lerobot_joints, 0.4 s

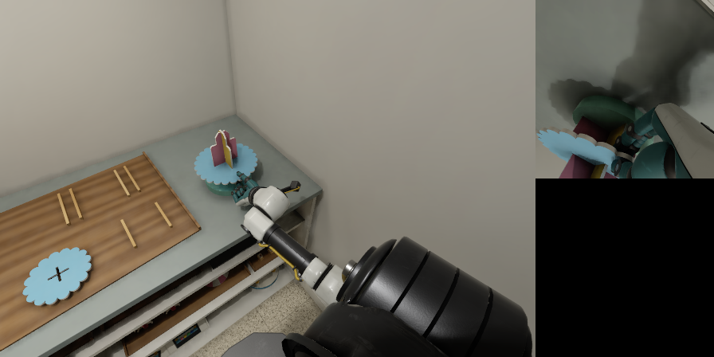R joints -1 22 95 5 -35 -157, 538 -418 84, 97 -20 12, 13 2 -99, 0, tips 16 39 124, 25 53 126, 7 54 125, -10 43 56, -22 41 51. Torso joints 433. Base. Head -45 45. Camera 49 -62 679, 50 -50 -71, -71 -71 0
{"j1.pos": -1.4, "j2.pos": 21.9, "j3.pos": 95.2, "j4.pos": 4.5, "j5.pos": -35.1, "j6.pos": -156.8, "grip.pos": 0, "thumb_x.pos": 16.0, "thumb_y.pos": 38.7, "thumb_z.pos": 124.4, "index_x.pos": 24.5, "index_y.pos": 53.4, "index_z.pos": 126.0, "middle_x.pos": 6.7, "middle_y.pos": 54.4, "middle_z.pos": 125.2, "ring_x.pos": -9.8, "ring_y.pos": 43.0, "ring_z.pos": 55.8, "little_x.pos": -22.0, "little_y.pos": 41.4, "little_z.pos": 50.8, "t1.pos": 433.2, "forward.pos": 0.0, "left.pos": 0.0, "turn_left.pos": 0.0, "pan.pos": -44.9, "tilt.pos": 45.0}

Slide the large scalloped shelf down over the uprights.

{"j1.pos": -1.4, "j2.pos": 21.9, "j3.pos": 95.3, "j4.pos": 4.5, "j5.pos": -35.1, "j6.pos": -156.7, "grip.pos": 9, "thumb_x.pos": 15.8, "thumb_y.pos": 33.5, "thumb_z.pos": 124.8, "index_x.pos": 25.8, "index_y.pos": 59.8, "index_z.pos": 127.4, "middle_x.pos": 6.3, "middle_y.pos": 58.7, "middle_z.pos": 125.6, "ring_x.pos": -9.9, "ring_y.pos": 43.2, "ring_z.pos": 55.7, "little_x.pos": -21.7, "little_y.pos": 41.4, "little_z.pos": 50.7, "t1.pos": 433.2, "forward.pos": 0.0, "left.pos": 0.1, "turn_left.pos": 0.0, "pan.pos": -44.8, "tilt.pos": 45.0}
